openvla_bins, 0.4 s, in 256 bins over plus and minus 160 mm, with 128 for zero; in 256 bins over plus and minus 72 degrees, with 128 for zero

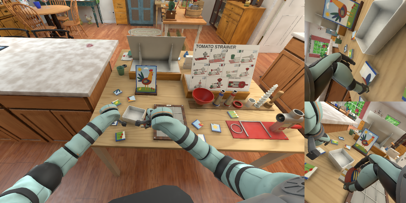R -29 100 619, -30 64 71, 0 -74 67, 32, tips 13 7 104, 13 67 105, 5 37 53. L -237 98 735, -38 62 68, -6 72 -69, 47, tips 13 1 104, 13 -80 106, 5 -37 62. Base. Camera 645, 1 -69 -72

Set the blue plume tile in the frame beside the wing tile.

168 112 137 129 95 83 53 128 128 128 128 128 128 128 128 128 130 131 130 128 128 128 148 128 128 128 128 128 128 128 128 128 128 128 128
